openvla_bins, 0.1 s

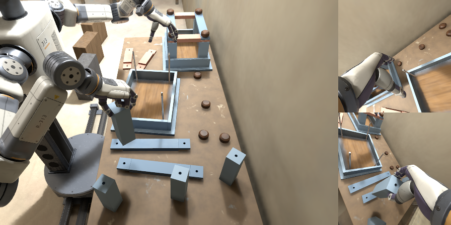R -153 -11 690, 1 69 72, 82 -42 39, 44, tips 15 18 124, 24 77 125, 6 77 125, -10 42 56, -22 42 51. L -30 -342 1063, 1 68 73, -100 3 -2, 96, tips 15 12 123, 21 -106 124, 4 -106 125, -13 -107 122, -28 -104 102. Camera 821, -1 -68 -73

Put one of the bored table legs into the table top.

125 112 128 128 119 118 78 128 128 128 128 128 128 128 128 128 128 128 128 128 128 128 128 128 128 128 128 128 255 128 128 128 128 128 128 128 128 128 128 128 128 128 128 128
